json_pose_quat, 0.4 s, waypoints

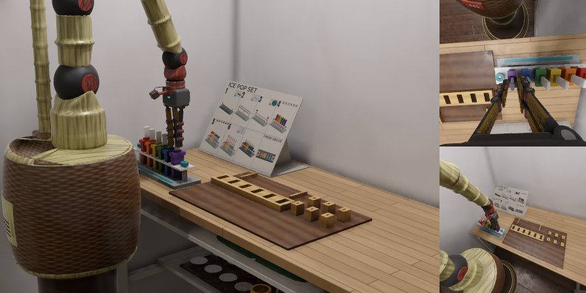R 393 155 150, 0 -1 -100, -20 98 -1, 20. Base. Camera -406 -1923 767, 40 87 -28, 91 -42 0
{"arm": {"position": [0.393, 0.155, 0.150], "rotation": [0.001, -0.103, 0.995, -0.003], "gripper": 0.020}, "base": [0.000, 0.000, 0.000]}

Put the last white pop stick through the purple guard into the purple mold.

{"arm": {"position": [0.394, 0.155, 0.154], "rotation": [0.007, -0.103, 0.995, -0.004], "gripper": 0.022}}
